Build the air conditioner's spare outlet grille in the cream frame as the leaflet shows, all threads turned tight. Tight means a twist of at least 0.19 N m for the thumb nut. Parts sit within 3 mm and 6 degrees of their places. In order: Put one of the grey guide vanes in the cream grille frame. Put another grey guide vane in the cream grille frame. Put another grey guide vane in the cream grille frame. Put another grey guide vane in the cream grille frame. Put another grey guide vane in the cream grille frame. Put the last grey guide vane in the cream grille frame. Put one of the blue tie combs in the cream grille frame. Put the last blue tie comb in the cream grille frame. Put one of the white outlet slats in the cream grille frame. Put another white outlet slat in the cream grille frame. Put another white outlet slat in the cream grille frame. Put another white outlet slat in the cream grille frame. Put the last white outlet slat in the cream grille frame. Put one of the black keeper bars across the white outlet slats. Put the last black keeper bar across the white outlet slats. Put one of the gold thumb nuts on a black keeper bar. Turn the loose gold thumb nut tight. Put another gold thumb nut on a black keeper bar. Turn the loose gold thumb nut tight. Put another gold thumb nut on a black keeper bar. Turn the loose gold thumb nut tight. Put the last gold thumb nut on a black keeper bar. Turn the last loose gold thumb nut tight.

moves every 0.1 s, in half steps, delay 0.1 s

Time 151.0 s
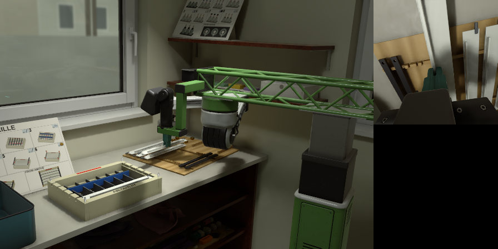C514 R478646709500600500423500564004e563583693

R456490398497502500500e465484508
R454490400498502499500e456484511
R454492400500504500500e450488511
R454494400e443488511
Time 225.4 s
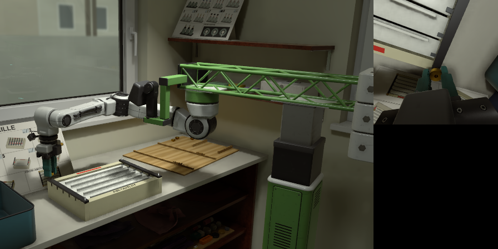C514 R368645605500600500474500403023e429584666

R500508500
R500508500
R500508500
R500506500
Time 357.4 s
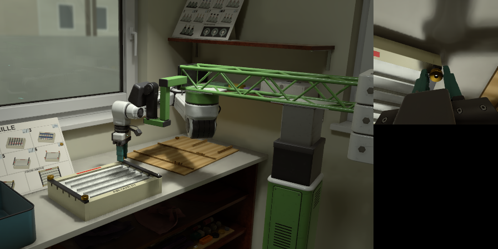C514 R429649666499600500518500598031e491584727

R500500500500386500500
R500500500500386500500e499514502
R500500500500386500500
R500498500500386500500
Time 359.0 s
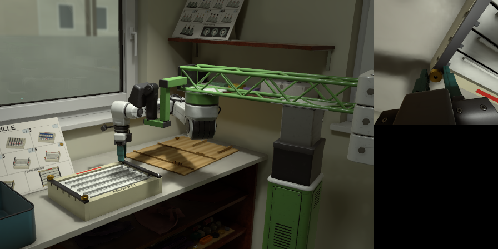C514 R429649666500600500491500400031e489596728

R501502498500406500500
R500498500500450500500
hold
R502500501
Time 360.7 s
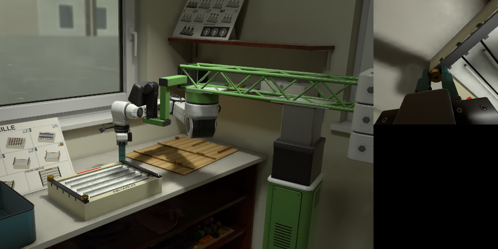C514 R429649667500600500507500400024e489597728

R501500498500606500500e501486498
R501500498500606500500
R501500498500606500500
R501500498500604500500e498488499
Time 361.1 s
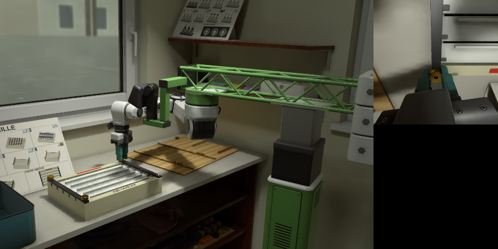C514 R429649666500600500436500423024e489594728

R501500498500606500500
R501500498500606500500e504482501
R501500498500606500500
R501500498500604500500
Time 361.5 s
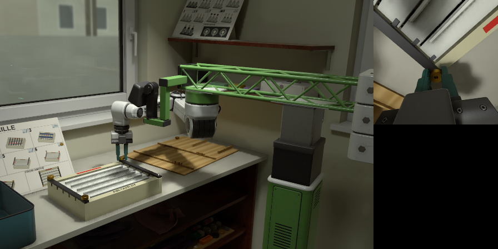C514 R429649666500600500402500480024e490591728

R501500498500604500500
R501500498500606500500e502488501
R503500500500606500500
R503500500500606500500e503484500
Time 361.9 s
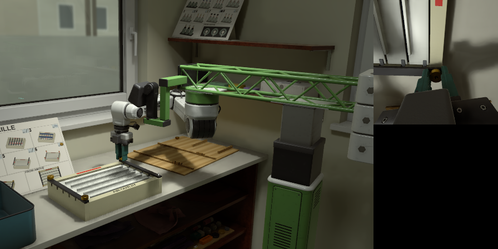C514 R429649666500600500421500561024e490589728

R503500500500606500500
R503500500500606500500e504480498
R503500500500604500500
R503500500500596500500
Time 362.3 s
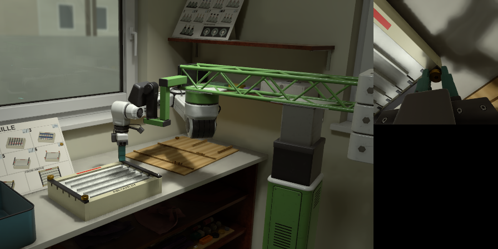C514 R429649667500600500476500597024e490586727

R501500498500584500500
R501500498500572500500
R502500497500562500500e500490500
R502500497500554500500
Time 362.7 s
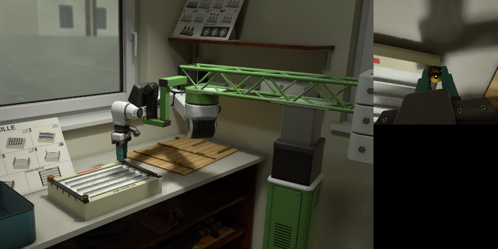C514 R429649667500600500543500590024e490584727

R502500497498546499500
R502500497498542499500
R501500498500542500500e501490498
R500500500500544500500
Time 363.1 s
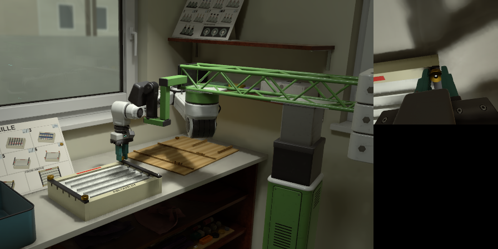C514 R429649666500600500571500571024e490583727

R500500500500544500500
R500500500500544500500
R500500500500542500500
R500500500500532500500
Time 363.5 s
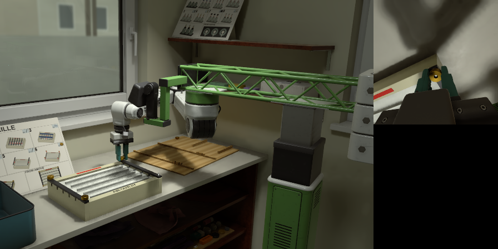C514 R429649666500600500589500546024e490581726

R500500500500494500500
hold
hold
hold
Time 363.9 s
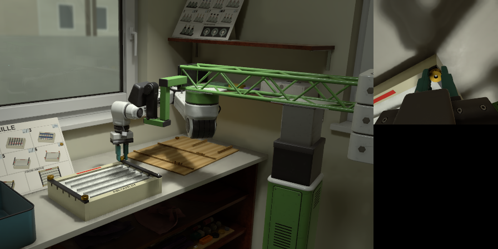C514 R429649666500600500590500544023e490581726

hold
R500500500500498500513
hold
hold
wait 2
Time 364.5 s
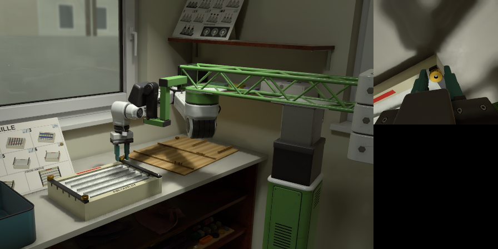C514 R429649666500600500589500545037e490581727

hold
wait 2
R500480500
R502462504
R507450523500494500500
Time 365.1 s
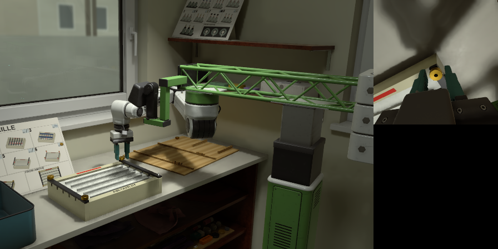C514 R429647667500600500589500545036e490581726

R511452547500486500500
R518468578502478501500
R523488600502472501500e583506515
R528504609501470498500
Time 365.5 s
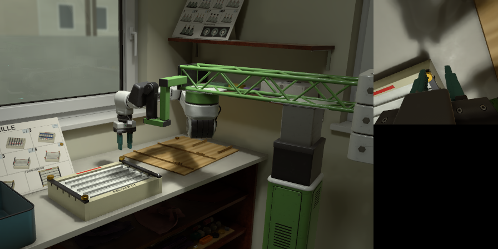C514 R432639679499600501583500555036e500577728

R531512609503470500500
R534516609503470500500
R536518605503470500500
R536520605503470500500e567524499
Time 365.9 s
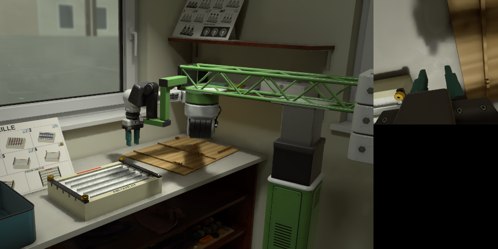C514 R438641699499600501571500570036e518583731

R538522607503470500500e564522497
R539520605503470500500e558520495
R540522604503470500500e553524494
R540522604503470500500e546524493
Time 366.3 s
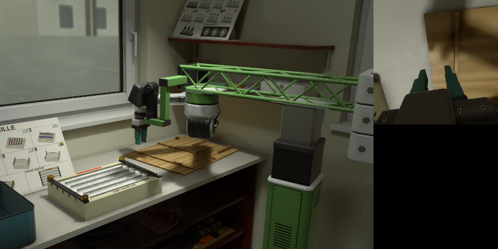C514 R447646724499600502552498585036e532588730

R542522602503472500500e539520493
R542522602503472500500e531518494
R543522603503470500500e528518494
R543522603503470500500e522514495
